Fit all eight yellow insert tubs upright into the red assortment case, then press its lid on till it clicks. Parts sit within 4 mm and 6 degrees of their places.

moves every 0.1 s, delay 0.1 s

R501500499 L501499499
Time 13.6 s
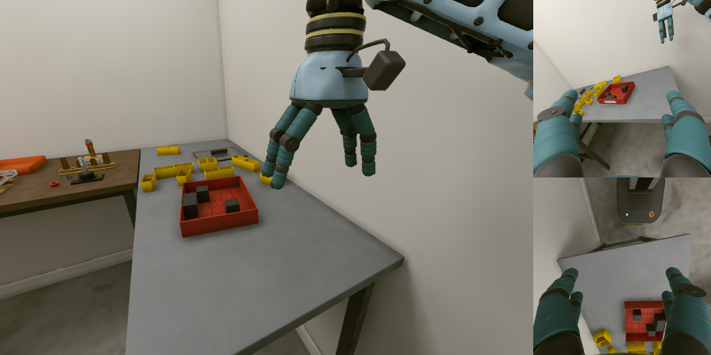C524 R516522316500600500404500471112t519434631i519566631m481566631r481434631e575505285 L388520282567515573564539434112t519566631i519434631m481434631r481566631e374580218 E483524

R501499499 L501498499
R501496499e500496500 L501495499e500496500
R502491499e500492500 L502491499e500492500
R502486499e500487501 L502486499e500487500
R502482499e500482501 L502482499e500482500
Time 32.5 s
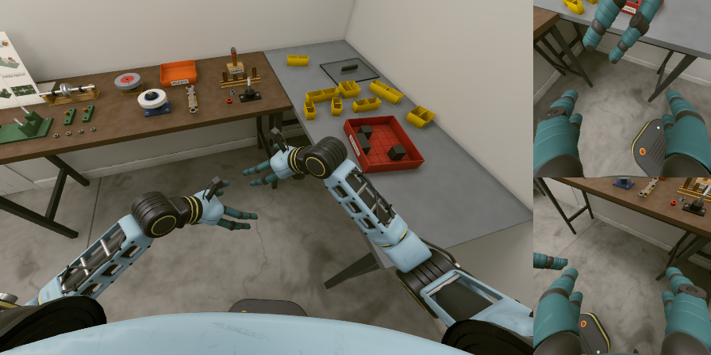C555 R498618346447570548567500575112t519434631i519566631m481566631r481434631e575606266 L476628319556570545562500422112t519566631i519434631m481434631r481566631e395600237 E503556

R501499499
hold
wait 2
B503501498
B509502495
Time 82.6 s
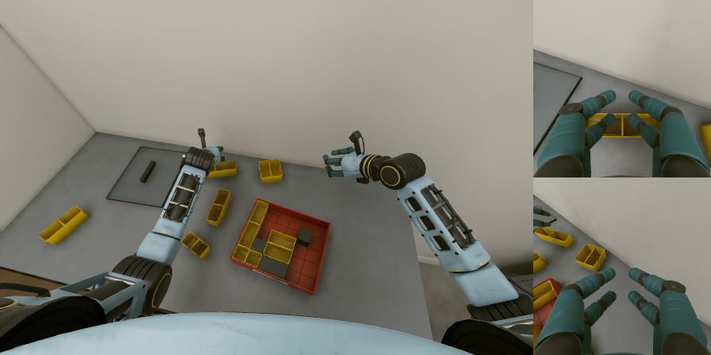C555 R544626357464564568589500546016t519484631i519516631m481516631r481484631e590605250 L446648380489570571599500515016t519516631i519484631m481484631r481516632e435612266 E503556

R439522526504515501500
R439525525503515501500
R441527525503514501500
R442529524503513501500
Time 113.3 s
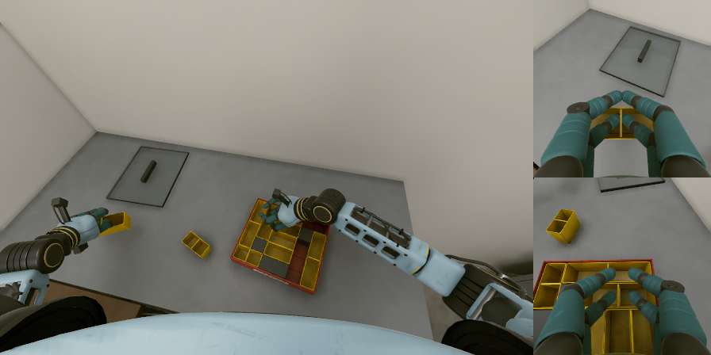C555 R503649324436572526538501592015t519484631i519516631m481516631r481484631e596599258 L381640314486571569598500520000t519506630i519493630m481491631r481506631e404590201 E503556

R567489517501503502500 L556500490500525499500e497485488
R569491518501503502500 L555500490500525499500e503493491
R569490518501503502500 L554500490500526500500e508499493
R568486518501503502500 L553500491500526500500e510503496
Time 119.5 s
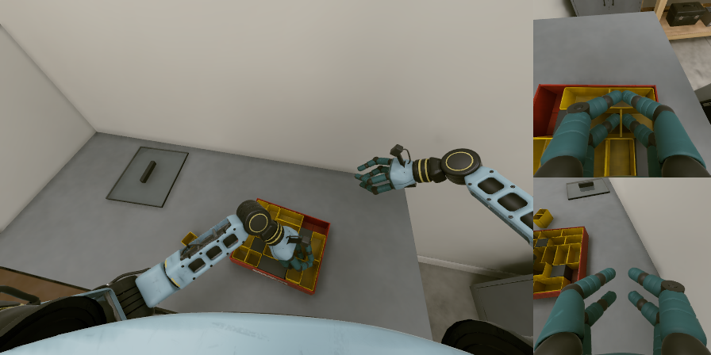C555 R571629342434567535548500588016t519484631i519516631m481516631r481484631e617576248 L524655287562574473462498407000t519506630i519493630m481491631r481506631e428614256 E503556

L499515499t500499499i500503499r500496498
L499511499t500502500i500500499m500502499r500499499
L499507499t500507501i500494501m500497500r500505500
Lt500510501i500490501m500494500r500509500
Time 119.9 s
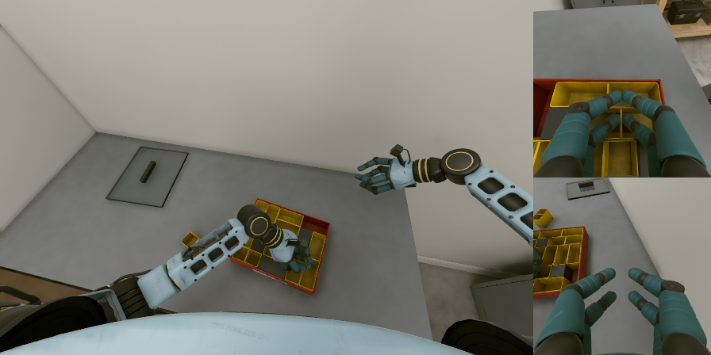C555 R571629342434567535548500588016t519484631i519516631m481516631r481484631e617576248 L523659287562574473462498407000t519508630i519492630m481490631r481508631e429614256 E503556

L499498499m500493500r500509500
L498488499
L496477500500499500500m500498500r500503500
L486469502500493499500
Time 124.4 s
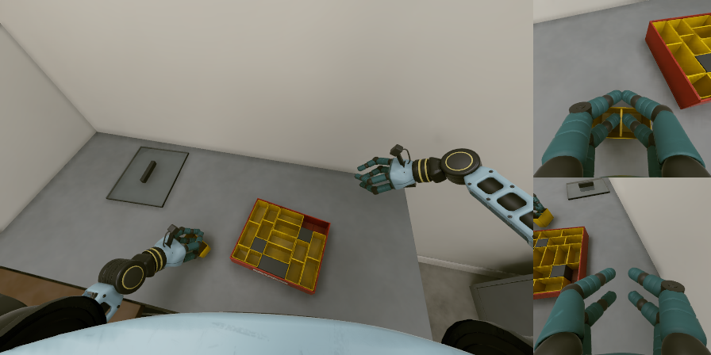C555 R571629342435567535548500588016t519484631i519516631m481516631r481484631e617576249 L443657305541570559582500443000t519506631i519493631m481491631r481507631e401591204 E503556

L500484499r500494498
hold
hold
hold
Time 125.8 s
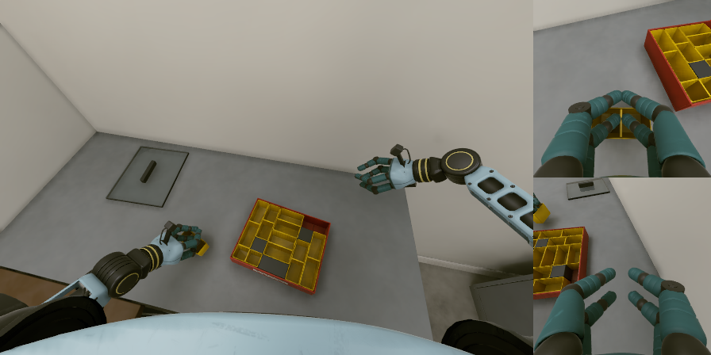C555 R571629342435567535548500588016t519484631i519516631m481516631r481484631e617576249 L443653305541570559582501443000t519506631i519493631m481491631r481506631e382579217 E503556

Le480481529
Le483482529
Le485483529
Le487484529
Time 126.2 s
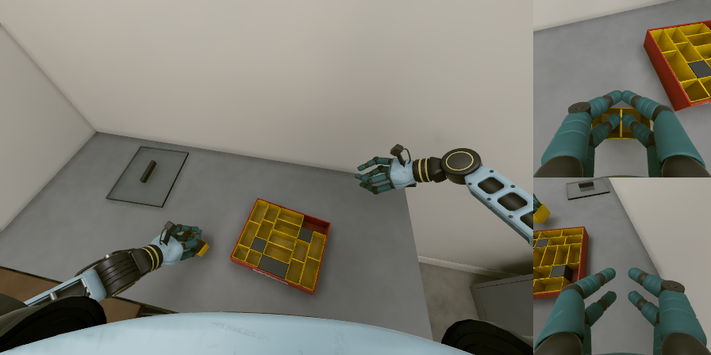C555 R571629342435567535548500588016t519484631i519516631m481516631r481484631e617576249 L443653305541569559582501443000t519506631i519493631m481491631r481506631e376573226 E503556

L500498499e488483529
L501490500499500500500e489480527
L505480501498499500500e489476526
L517471503497498502500e493484526
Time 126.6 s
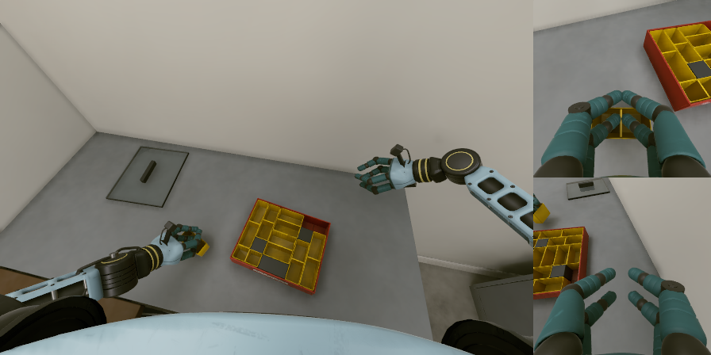C555 R571629342435567535548500588016t519484631i519516631m481516631r481484631e617576249 L443652305541570559582500443000t519506631i519493631m481491631r481506631e373567235 E503556

L531467505495497503500e499502521
L544472508493496505500t500498499
L555479508492496505500
L564488508492497504500i500503498
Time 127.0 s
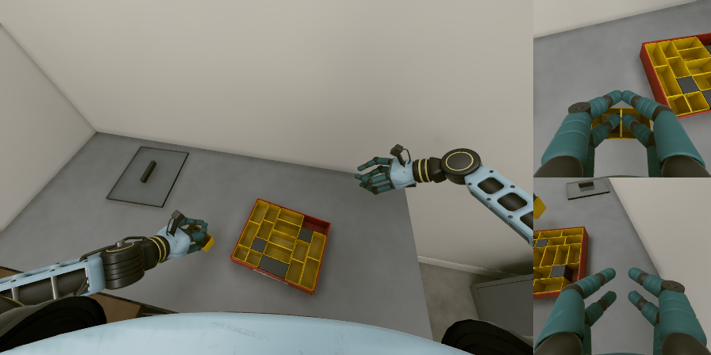C555 R571629342435567535548500588016t519484631i519516631m481516631r481484631e617576248 L453643308535574557585501447000t519506631i519493631m481491631r481506631e375574239 E503556

L569493508492498503500
L570496509493498503500
L570498510494497503500e574566526
L569498510496496502500e575552527
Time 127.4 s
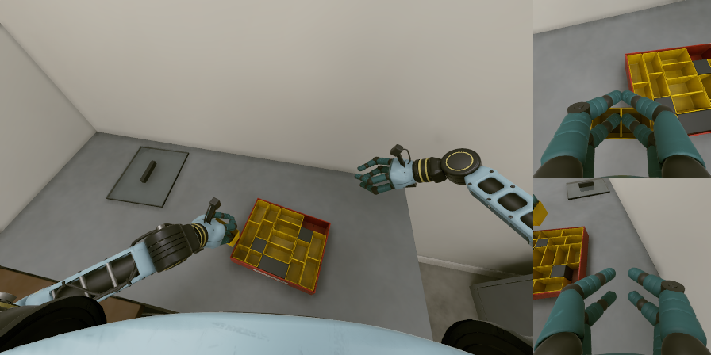C555 R571629342435567535548500588016t519484631i519516631m481516631r481484631e617576249 L474641311530581551587500450000t519506631i519493630m481491631r481506631e396602243 E503556

L568498509498496501500e573540526
L567498508500495499500e571529522
L567498508501495498500e568521519
L566499508503495498500e564513516
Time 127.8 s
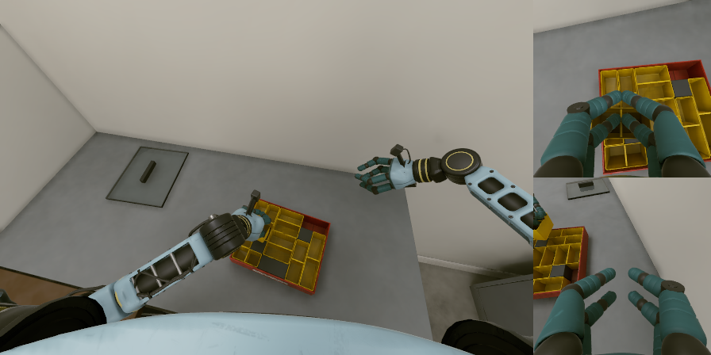C555 R571629342435567535548500588016t519484631i519516631m481516631r481484631e617576248 L496641314526582551589500455000t519506631i519493630m481491631r481506631e419613251 E503556

L565500508505496497500e561508513
L564501508506496497500e557503511
L563502507507496496500e554500509
L557503507507496496500e549497508
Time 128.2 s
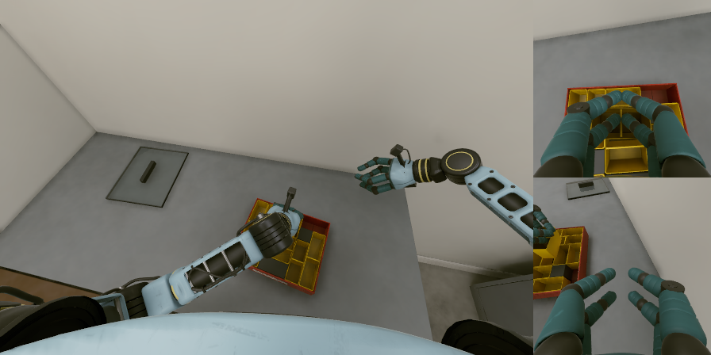C555 R571629342435567535548500588016t519484631i519516631m481516631r481484631e617576248 L521641317525579557591500460000t519506631i519493630m481491631r481506631e439615255 E503556

L550505505506497496500e542495507
L540506504505498497500e531493510
L530506503e521492514
L517505502502499498500e511494513
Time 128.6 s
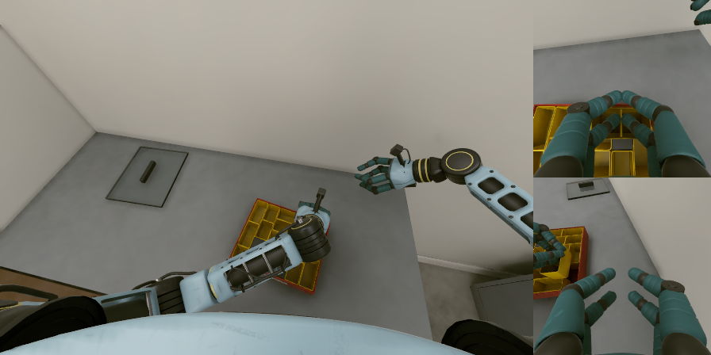C555 R571629342435567535548500588016t519484631i519516631m481516631r481484631e617576248 L535642319525575562593500462000t519506631i519493630m481491631r481506631e451613258 E503556

hold
hold
L499500499
hold
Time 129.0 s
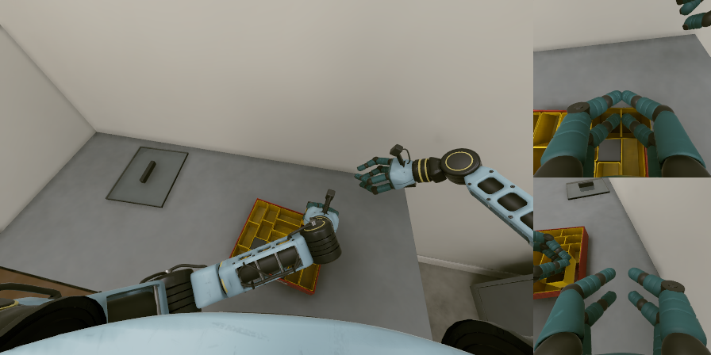C555 R571629342434567535548500588016t519484631i519516631m481516631r481484631e617576248 L538644319525574563593500463000t519506631i519493630m481491631r481506631e452612260 E503556

hold
L500502499500500499500
L500504499499501499500
L499506499
L499506499
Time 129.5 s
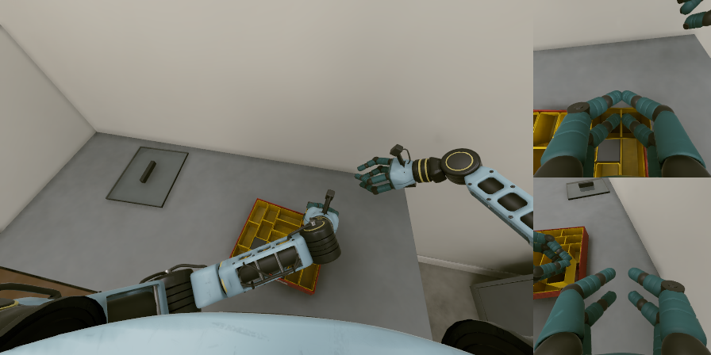C555 R571629342434567535548500588016t519484631i519516631m481516631r481484631e617576248 L538644319526574562593499463000t519506631i519493630m481491631r481506631e452612260 E503556

L499508499500500499500
L499509499
L499510499
L499509499
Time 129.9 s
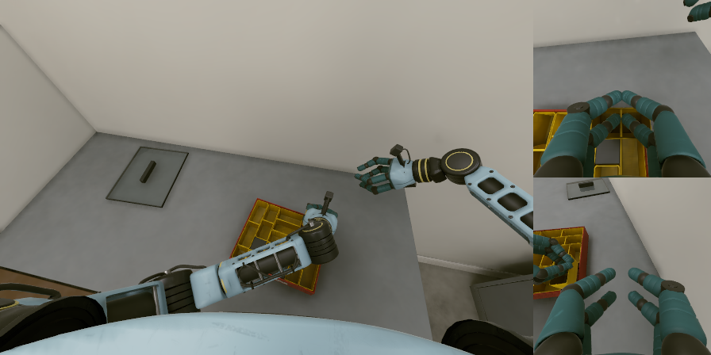C555 R571629342434567535548500588016t519484631i519516631m481516631r481484631e617576248 L538647319527574562593498462000t519506631i519493630m481491631r481506631e451612260 E503556

hold
L499503499
hold
hold
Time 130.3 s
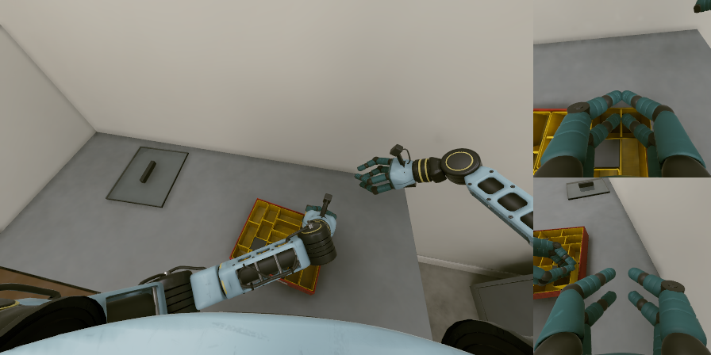C555 R571629342434567535548500588016t519484631i519516631m481516631r481484631e617576248 L538649319527574562593498462000t519506631i519493630m481491631r481506631e451613259 E503556

hold
L498505498
L498511498
L498517499
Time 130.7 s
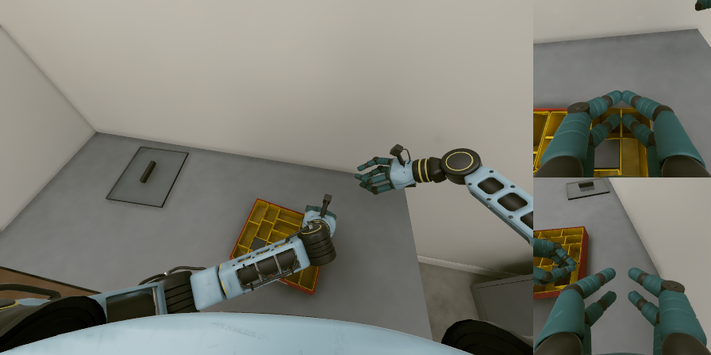C555 R571629342434567535548500588016t519484631i519516631m481516631r481484631e617576248 L538651319527574562593498462000t519506631i519493630m481491631r481506631e451613259 E503556

L499520499
L499518499
L499515499e501499503
L499510499t500502500i500500499m500503499r500498499
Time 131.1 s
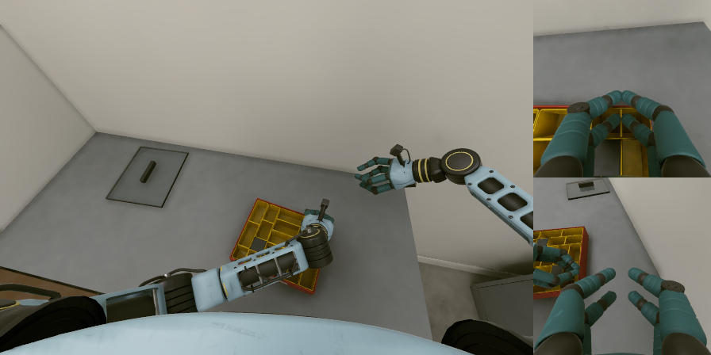C555 R571629342434567535548500588016t519484631i519516631m481516631r481484631e617576248 L538658319527574562593498462000t519506631i519493630m481491631r481506631e451613258 E503556

L499506499t500508500i500493500m500497499r500505499
Lt500512501i500489501m500493500r500509500
L498499499m500493500r500509500
L498488499t500505500
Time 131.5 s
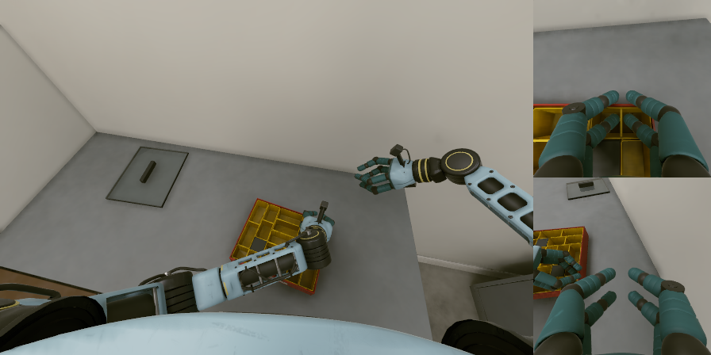C555 R571629342434567535548500588016t519484631i519516631m481516631r481484631e617576248 L538659319527574562593498462015t519516631i519485631m481486631r481513631e451613259 E503556

L495476501499500501500t500505500i500494500m500493500r500507500
L483468506496500502500t500506500i500494500m500493500r500507500
L468466513492499503500t500505500
L453473519490498504500m500497500e475500513
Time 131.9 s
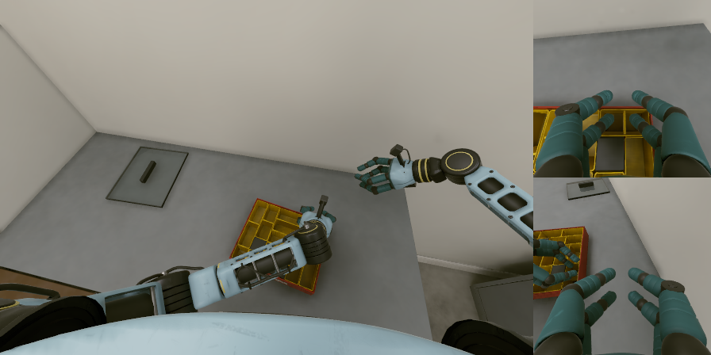C555 R571629342434567535548500588016t519484631i519516631m481516631r481484631e616576248 L534650321525576559593498463028t519522631i519478631m481479631r481520631e448613260 E503556

L443482523488498505500i500499500e471499515
L437491525487498505500t500499500e468498515
L435496526487498505500i500501500e468496514
L434499526487498505500e469495513
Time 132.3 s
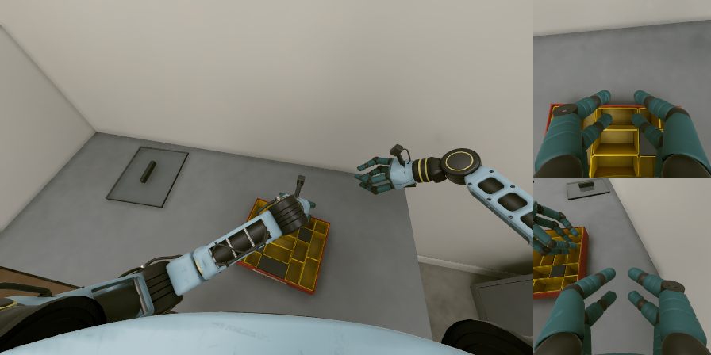C555 R571629342434567535548500588016t519484631i519516631m481516631r481484631e617576248 L515646329520585548594498465029t519522631i519477631m481478631r481522631e438612264 E503556

L434500526488497505500e470493513
L433500526489497505500
L434500526490497504500
L433500526491497504500
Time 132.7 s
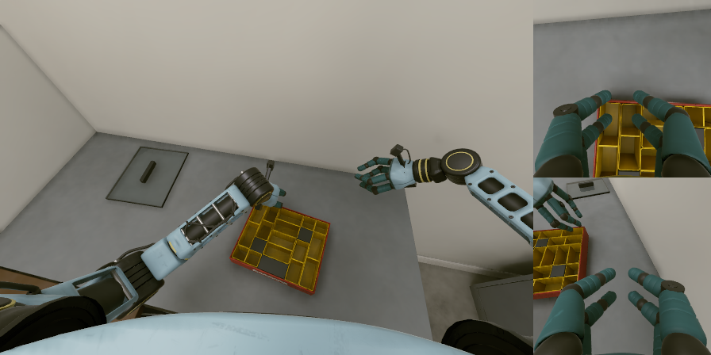C555 R571629342434567535548500588016t519484631i519516631m481516631r481484631e617576248 L494647337515592537595498468027t519522631i519478631m481478631r481522631e428610268 E503556

L434501525492497503500
L433501524
L434501524497497502500e469489505
L433501523499497501500
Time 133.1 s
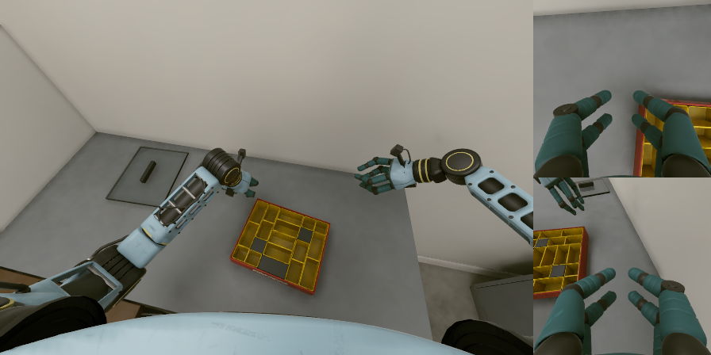C555 R571629342434567535548500588016t519484631i519516631m481516631r481484631e617576248 L472647346511595531596498470027t519522631i519478631m481478631r481522631e419607269 E503556

L433500523501497501500
L433500523503497500500
L433500523506497499500
L433500522509497498500
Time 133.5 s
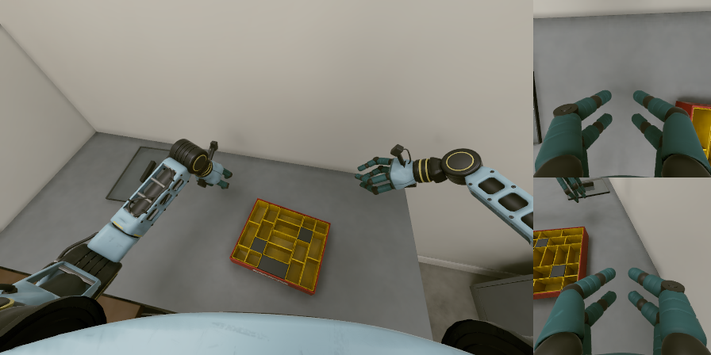C555 R571629342434567535548500588016t519484631i519516631m481516631r481484631e617576248 L451648354510594533596499474027t519522631i519478631m481478631r481522631e409604268 E503556

L432501521511497498500
L433500520513497498500e472489485
L432501520514497498500e474489484
L433501520516497497500e477489484
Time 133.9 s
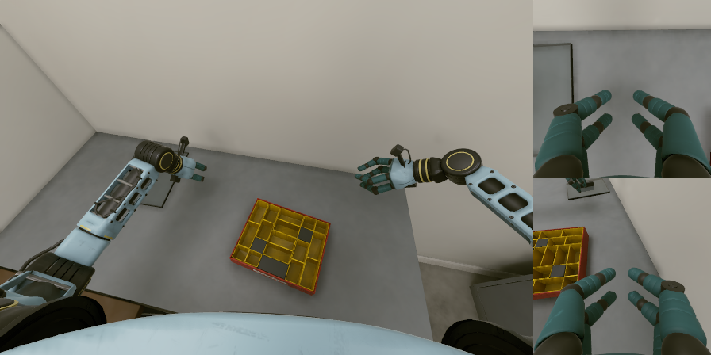C555 R571629342434567535548500588016t519484631i519516631m481516631r481484631e617576248 L429648362512589545597499476027t519522631i519478631m481478631r481522631e400600263 E503556

L432502520517497497500
L432502520518497497500
L433504519519497497500
L434505519519497497500
